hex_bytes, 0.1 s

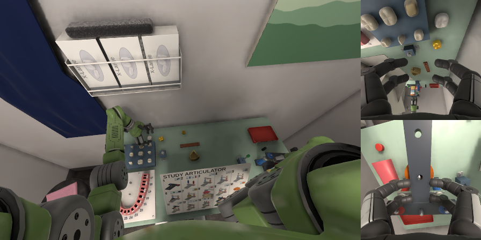R 561 743 200, 0 100 0, -100 0 5, 30, tips 18 -24 130, 18 22 129, -18 23 130, -18 -23 130. L -191 738 367, 51 86 -7, 14 0 99, 49, tips 18 32 130, 18 -32 131, -18 -32 130, -18 32 131. Base. Head -7 56. Camera 1677, 0 83 56, 100 0 0

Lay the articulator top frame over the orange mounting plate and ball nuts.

802807822800800800E0A8008008008008008008008008008008008008008008008008008009D7800800800800800800800800800800800800800800800800800
